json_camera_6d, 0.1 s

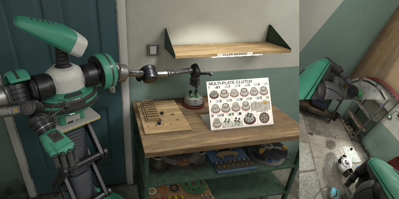R -251 218 740, 10 93 36, 80 14 -58, 5, tips 15 32 125, 16 61 126, 7 43 74, -10 40 66, -21 39 59. L 345 -68 1709, 0 89 45, -24 43 -87, 15, tips 15 -25 124, 15 -68 126, 6 -43 73, -9 -39 64, -21 -39 58. Base. Camera 801, 0 -90 -44
{"right": {"position": [-0.251, 0.218, 0.740], "rotation": [0.591, -0.350, 0.726, 0.800, 0.137, -0.584], "gripper": 0.005, "thumb": [0.015, 0.032, 0.125], "index": [0.016, 0.061, 0.126], "middle": [0.007, 0.043, 0.074], "ring": [-0.010, 0.040, 0.066], "little": [-0.021, 0.039, 0.059]}, "left": {"position": [0.345, -0.068, 1.709], "rotation": [0.970, 0.110, -0.215, -0.242, 0.433, -0.869], "gripper": 0.015, "thumb": [0.015, -0.025, 0.124], "index": [0.015, -0.068, 0.126], "middle": [0.006, -0.043, 0.073], "ring": [-0.009, -0.039, 0.064], "little": [-0.021, -0.039, 0.058]}, "base": [0.000, 0.000, 0.000]}

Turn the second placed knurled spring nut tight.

{"right": {"position": [-0.251, 0.218, 0.740], "rotation": [0.591, -0.351, 0.726, 0.800, 0.138, -0.585], "gripper": 0.005, "thumb": [0.015, 0.033, 0.125], "index": [0.016, 0.061, 0.126], "middle": [0.006, 0.043, 0.074], "ring": [-0.010, 0.040, 0.066], "little": [-0.021, 0.039, 0.059]}, "left": {"position": [0.346, -0.067, 1.708], "rotation": [0.970, 0.112, -0.217, -0.244, 0.432, -0.868], "gripper": 0.008, "thumb": [0.015, -0.029, 0.124], "index": [0.015, -0.062, 0.126], "middle": [0.007, -0.043, 0.074], "ring": [-0.010, -0.040, 0.066], "little": [-0.021, -0.039, 0.059]}, "base": [0.000, 0.000, 0.000]}
